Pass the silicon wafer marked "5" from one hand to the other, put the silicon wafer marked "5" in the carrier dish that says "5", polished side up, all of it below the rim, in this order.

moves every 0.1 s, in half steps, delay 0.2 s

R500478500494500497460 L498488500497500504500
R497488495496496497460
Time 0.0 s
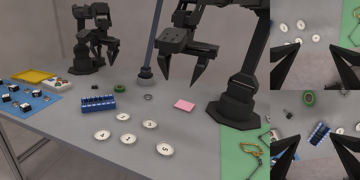C528 R471555418499600502585502447066 L532546352502600501584499446066

R490502488498488500460
R479522478498474500461
R465544466496458499500
R452560456494446497500
R447568449495438495500
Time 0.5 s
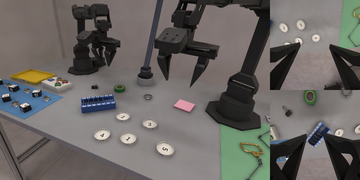C528 R470557417499600502589502455033 L532546352502600501584499446066

R446572447495434495500
R450572447493430495500
R451570450493430495500
R453566452493434495500
R458554457494446497500
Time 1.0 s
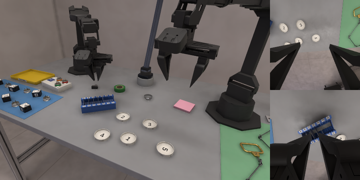C528 R461572407501600499600499501016 L532546352502600501584499446066

R465538464494460497500
R477520476496476497500
R488506486
hold
hold
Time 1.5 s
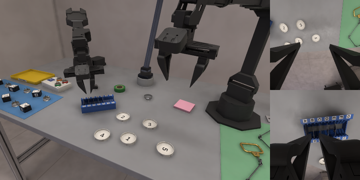C528 R454583401503600498594498533016 L532546352502600501584499446066

R499490494496498499500
R501496492496498501500
R506504489493498505500
R508512487493496507500
R512514490
R513512492
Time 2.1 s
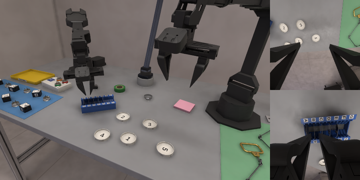C528 R454584400502600498594499534016 L532546352502600501584499446066

R509510493
R507504497496500501500
hold
R506494499
hold
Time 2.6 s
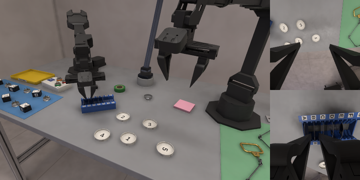C528 R454589399499600496593502536016 L532546352502600501584499446066

R506490499496500499484
hold
hold
hold
R507482497
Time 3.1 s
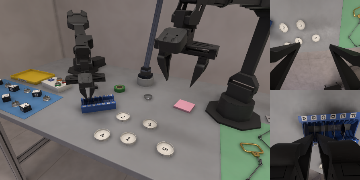C528 R454590399499600496594503535002 L532546352502600501584499446066

R507454493492498497500 L489488502499506506500
R506424489488498496500 L481490505501512508500
R506396487 L468494511504524511500
R508370485487496494500 L455496515508532515500
R510348487485492494500 L442498521511542520500
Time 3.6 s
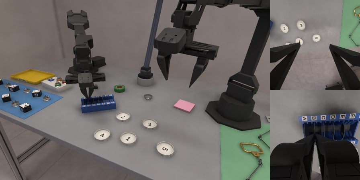C528 R454588399498600497594503535000 L531547352501600502582500443066

R513340492483482493500 L431500524514550525500
R520356491477462492500 L425500529514554527500
R528384490471442489500 L422498532514554528500
R535414485467428489500 L421496536513554530500
R538434480465422488500 L423496536513554532500
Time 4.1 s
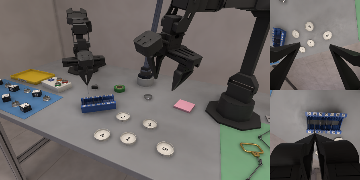C528 R455568398502600491586503551000 L520550357491599513558516420066

R536446477463420490500 L423498536513554532500
R538450478461420492500 L424498535513554534500
R538448478458422495500 L421496536510552536500
R538446478456424497500 L423494536510552538500
R538446478451426500500 L423492538508550540500
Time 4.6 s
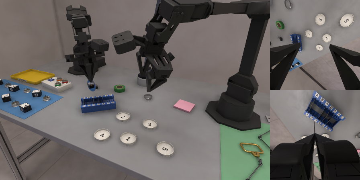C528 R462565394514596478551512585000 L508552362482595527524531408066

R540446478449428502500 L423490538508550542500
R542444478446430506500 L419492536507548544500
R544444481444430507500 L417492536507546546500
R544444481444430511500 L419492536505546547500
R541442482442434511500 L423492538505544547500
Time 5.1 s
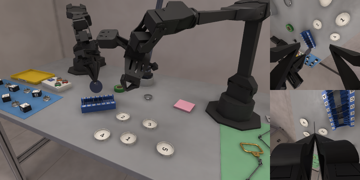C528 R468562389527589462502539592000 L494555368472587541484538409066

R539442482441438513500 L427490537505540545500
R537442484444442511500 L434490534504536541500
R532444487452454511500 L447486526503528533500
R528448492461466506500 L461484518502520525500
R519450497473480502500 L474480512
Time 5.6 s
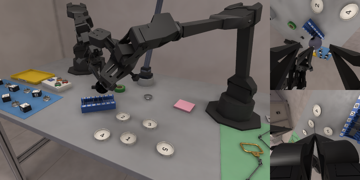C528 R474560385538577449458563565000 L481557374463576553449532420066

R514450500482490497500 L482478509500506512500
hold
R508452503
L491480509499502508496
L492490515499502504500
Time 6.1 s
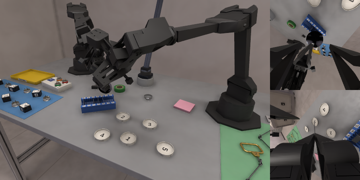C528 R477559383542573446450568553000 L478558375462573556443529423066

L490504525498502502500
L485518534498502500500
L481528542
L479526541
L481518533
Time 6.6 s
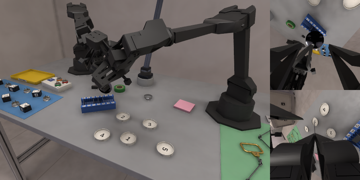C528 R477559383542573446450568553000 L477560378462574556443529423062

L486506524
hold
hold
hold
R506458503 L497480506499500504486
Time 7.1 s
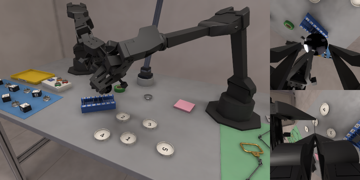C528 R477559383542573446450568553000 L474565382463574556442529423062

R506462501 L497472504499500506500
R506462499492500497500 L498470502
hold
hold
R502462498 L495468503499500508500
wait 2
R502462498492500497514
hold
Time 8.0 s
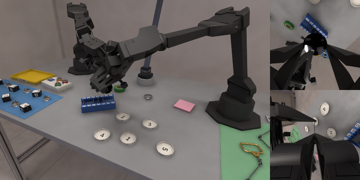C528 R477560383542573445450569553000 L475565382463575555442529423050

hold
hold
R499456504
R492444511
R482426525 L503470496497496506500
R467406543 L517472484495486505500
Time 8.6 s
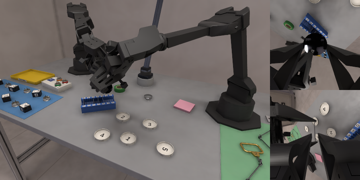C528 R477560383542573446450568553014 L475565382463575555442528423050

R456398562490500496526 L542480466492470501500
R444402582 L568490442486452496500
R444414596 L590502417481434491500
R447426603 L605512399480424489500
R455436592494502497500 L614516393478420488500
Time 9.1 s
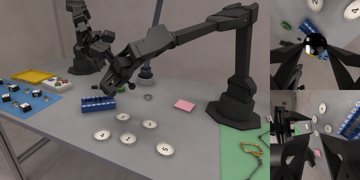C528 R471550394542572445449569552028 L481567378458578546456528414050

R462446573 L620520391476420486500
R472456550 L622524394476420486500
R481464529 L622528396476422486500
L615534403476426486500
L603540411478434488500
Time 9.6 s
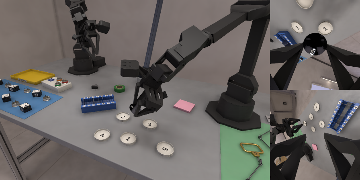C528 R464543409542572445450569552040 L504576358455588511512518402050

L584544428481446489500
L561546447485462492500
L538536465491478494500
L520522479
hold
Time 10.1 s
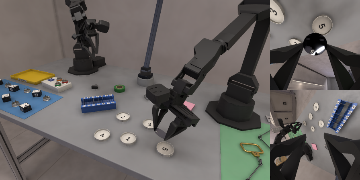C528 R464543410542572445449569552040 L522587344465592484551504414050

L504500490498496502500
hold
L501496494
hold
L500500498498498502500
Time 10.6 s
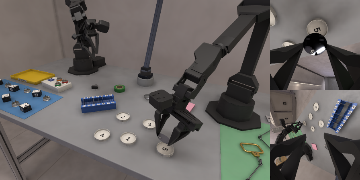C528 R464543410542572445449569552040 L524589343467593482553502415050

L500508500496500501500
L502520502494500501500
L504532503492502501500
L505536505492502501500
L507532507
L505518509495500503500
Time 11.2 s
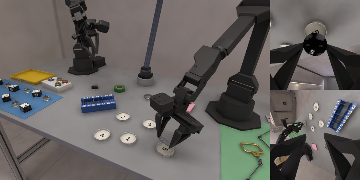C528 R464543410542572445449569552040 L525592343468592480553500415050

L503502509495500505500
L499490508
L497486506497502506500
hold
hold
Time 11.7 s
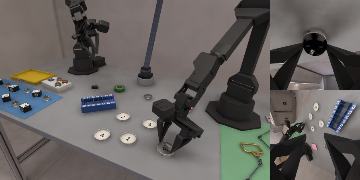C528 R464543410542572445449569552040 L527597344468592477554498416050

hold
L496482501
L497482504
hold
hold
hold
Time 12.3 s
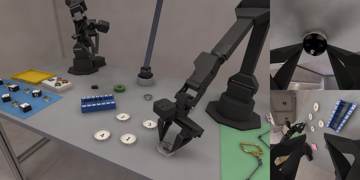C528 R464543410542572445449569552040 L527597344467592478553498415050

hold
L492482501497502506508
hold
hold
hold
L492474499
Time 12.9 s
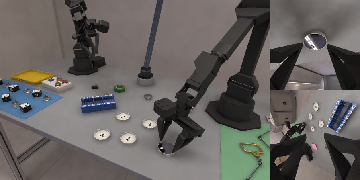C528 R464543410542572445449569552040 L527597345467592478553499415058

L488460496495502507500
L490434496495502507508
L492404497
L496380497
L500366498
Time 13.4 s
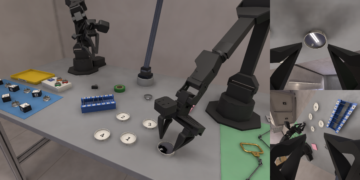C528 R464543410542572445449569552040 L528595345467592478553499415061

L504374499
L502394500
L498422498
L495446495
hold
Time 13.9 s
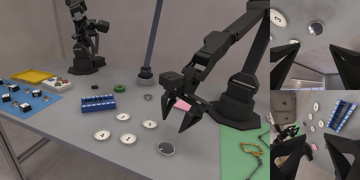C528 R464543410542572445449569552040 L529577346467592478552498415066

hold
hold
hold
hold
hold
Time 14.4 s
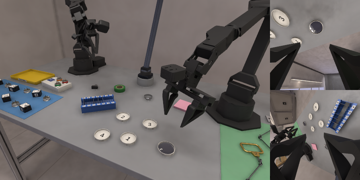C528 R464543410542572445449569552040 L530574347467592478552498415066

hold
hold
hold
hold
hold
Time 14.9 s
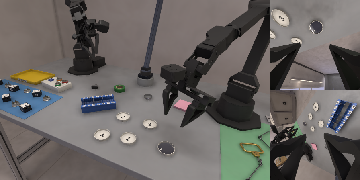C528 R464543410542572445449569552040 L530574347467592478552498415066

done
